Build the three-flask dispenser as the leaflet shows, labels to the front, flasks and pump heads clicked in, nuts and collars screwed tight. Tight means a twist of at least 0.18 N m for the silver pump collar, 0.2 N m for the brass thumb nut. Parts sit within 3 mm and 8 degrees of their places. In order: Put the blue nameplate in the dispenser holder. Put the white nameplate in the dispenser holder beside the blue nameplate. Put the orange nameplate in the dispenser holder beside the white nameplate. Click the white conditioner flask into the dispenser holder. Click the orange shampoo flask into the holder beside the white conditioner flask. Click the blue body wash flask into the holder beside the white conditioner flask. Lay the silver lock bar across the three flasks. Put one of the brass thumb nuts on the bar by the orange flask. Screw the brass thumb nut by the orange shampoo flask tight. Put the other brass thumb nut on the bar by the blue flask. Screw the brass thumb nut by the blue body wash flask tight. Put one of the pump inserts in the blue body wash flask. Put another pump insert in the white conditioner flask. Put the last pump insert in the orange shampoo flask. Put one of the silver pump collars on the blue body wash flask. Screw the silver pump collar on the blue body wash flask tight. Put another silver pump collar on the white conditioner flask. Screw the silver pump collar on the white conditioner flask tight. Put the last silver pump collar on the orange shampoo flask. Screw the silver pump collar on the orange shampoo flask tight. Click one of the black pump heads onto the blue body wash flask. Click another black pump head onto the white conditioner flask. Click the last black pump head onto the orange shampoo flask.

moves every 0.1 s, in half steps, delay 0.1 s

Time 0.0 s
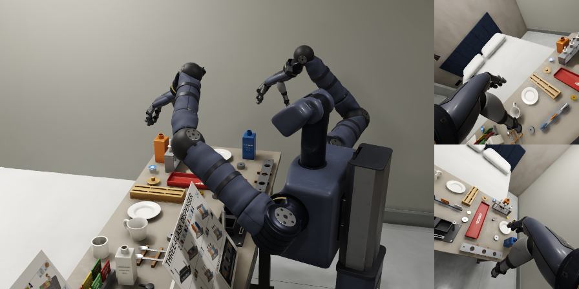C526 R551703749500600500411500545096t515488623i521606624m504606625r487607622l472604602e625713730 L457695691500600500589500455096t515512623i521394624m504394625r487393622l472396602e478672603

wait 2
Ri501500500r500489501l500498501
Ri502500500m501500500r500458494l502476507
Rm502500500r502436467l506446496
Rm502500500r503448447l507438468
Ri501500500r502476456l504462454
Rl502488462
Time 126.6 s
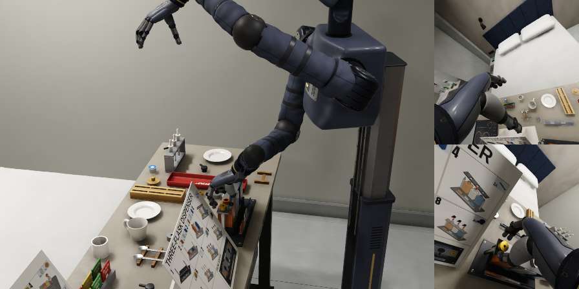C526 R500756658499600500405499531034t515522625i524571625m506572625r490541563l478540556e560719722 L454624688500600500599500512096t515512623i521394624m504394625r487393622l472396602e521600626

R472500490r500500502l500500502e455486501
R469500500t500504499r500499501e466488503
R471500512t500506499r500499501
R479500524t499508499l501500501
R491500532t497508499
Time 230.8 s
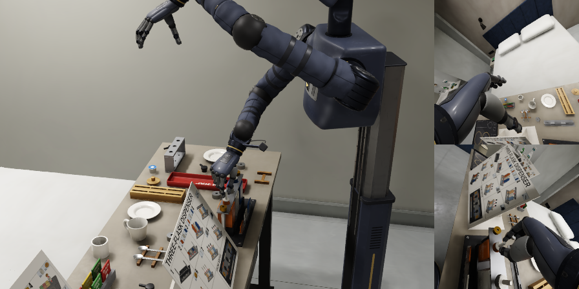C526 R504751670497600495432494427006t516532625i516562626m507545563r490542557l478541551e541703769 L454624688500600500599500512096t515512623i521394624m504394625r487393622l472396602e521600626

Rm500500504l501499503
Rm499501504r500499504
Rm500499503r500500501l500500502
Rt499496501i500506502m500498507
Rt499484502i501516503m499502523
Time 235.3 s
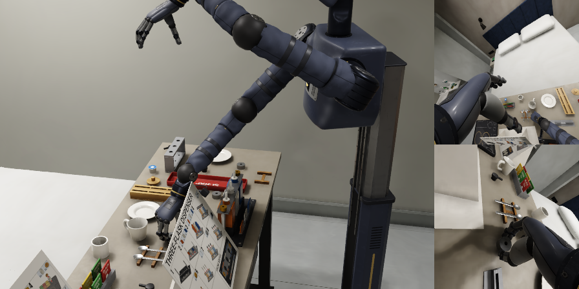C526 R456788661500600500432500427028t515525624i524569625m506569625r490540561l479540556e523699724 L454624688500600500599500512096t515512623i521394624m504394625r487393622l472396602e521600626

R500496500i499491498r500500497l500500498
R500482500e491494523
R500462500r500501498l500501498
R500442503
R502424504
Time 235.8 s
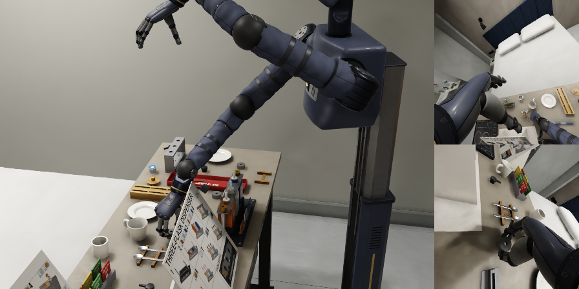C526 R456783661500600500432500427028t515525624i524568625m507569625r491541558l479540553e521698729 L454624688500600500599500512096t515512623i521394624m504394625r487393622l472396602e521600626

R504408508t502516496m499492497r499501499l500501499
R504400511
R502394513
R504392511r500501499
R504400511e479462540
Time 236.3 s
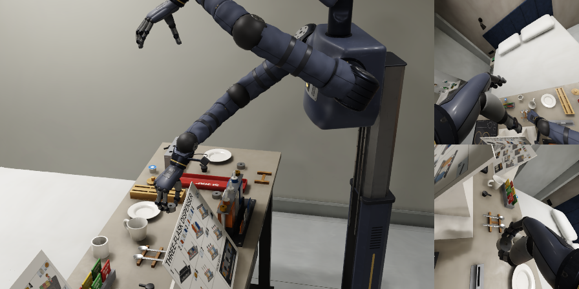C526 R457757663499600500432500427028t515525624i524568625m506568625r490542557l478542552e518693745 L454624688500600500599500512096t515512623i521394624m504394625r487393622l472396602e521600626

R502410510
R502432507
R502456504
R502480501
R500494500
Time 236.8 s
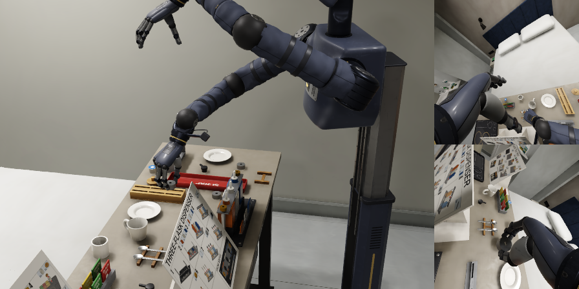C526 R458738666500600500432500427028t515525624i524568625m506568625r490542556l478542551e514685753 L454624688500600500599500512096t515512623i521394624m504394625r487393622l472396602e521600626

hold
hold
B496500500
B485500500
B469500500
B456500499
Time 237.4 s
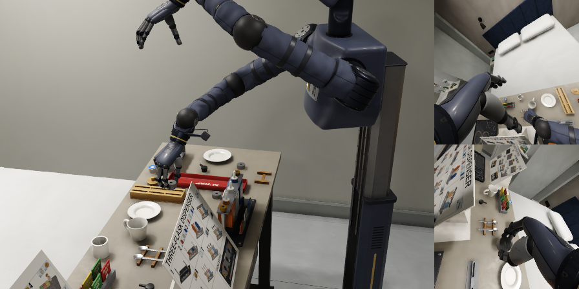C526 R459739666501600500432500427028t515525624i524568625m506568625r490542556l478542551e516685753 L455624688501600500599499512096t515512623i521394624m504394625r487393622l472396602e524600627

B450500499
B449500499
B455500500
B467500500
B483500500
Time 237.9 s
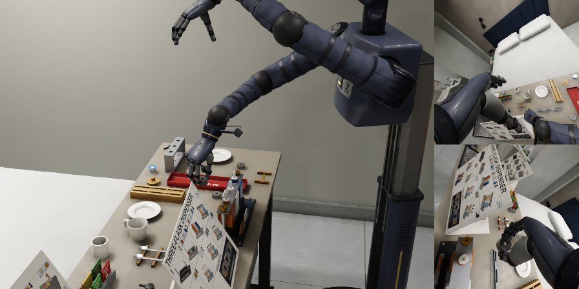C526 R487737669499600500432499427028t515525624i524568625m506568625r490542556l478542551e541685757 L485622692499600500599501512096t515512623i521394624m504394625r487393622l472396602e549600630

hold
hold
hold
hold
hold
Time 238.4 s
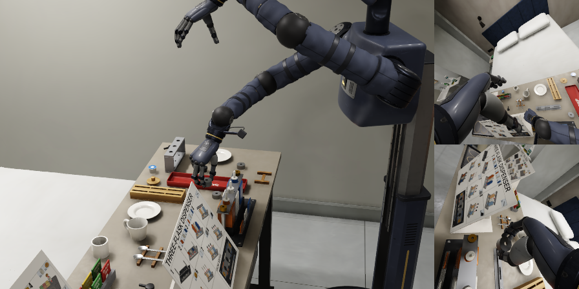C526 R488739669501600500432500427028t515525624i524568625m506568625r490542556l478542551e546685757 L484625692501600500599499512096t515512623i521394624m504394625r487393622l472396602e553600630

hold
hold
hold
hold
R511498515500502500500
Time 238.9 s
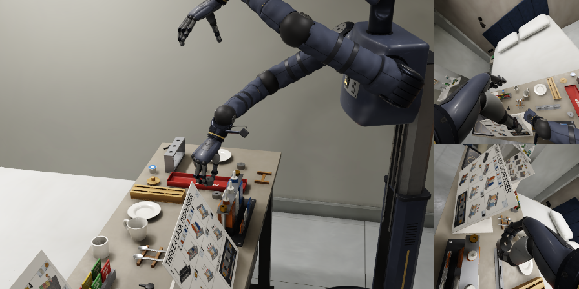C526 R489738669500600500432500427028t515525624i524568625m506568625r490542556l478542551e546685757 L486624692500600500599500512096t515512623i521394624m504394625r487393622l472396602e553600630

R523496532500506500500
R533498554500510500500
R538500569500514500500
R542500583500516500500
R549500591500518500500
